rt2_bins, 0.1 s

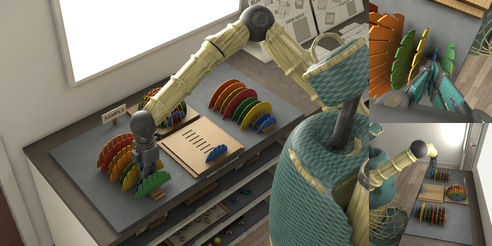R 502 356 837, -1 0 -100, -100 -5 1, 2. Base. Camera -450 907 2063, 59 -44 -67, -60 -80 0

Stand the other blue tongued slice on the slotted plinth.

0 128 127 134 128 128 128 255 128 128 128
